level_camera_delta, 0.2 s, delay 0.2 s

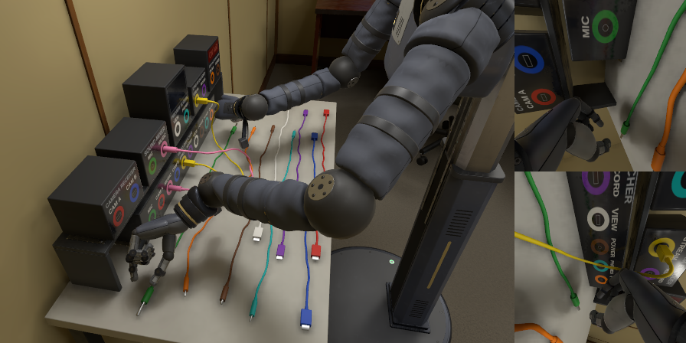R -86 613 1077, 14 61 78, -98 -5 21, 13, tips 15 27 124, 15 67 125, 6 43 74, -10 41 66, -21 39 60. L -225 612 450, -21 61 -76, 97 5 -22, 12, tips 15 -27 124, 15 -66 126, 7 -43 74, -10 -40 66, -21 -39 60. Base. Camera 673, 0 61 79, 100 0 0

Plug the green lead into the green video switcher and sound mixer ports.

R500511499500501499501t500500500i499500500m500500500r500500500l501501499 L500511500500499500501t500500500i500500500m500500500r500500500l500500500 B500500500
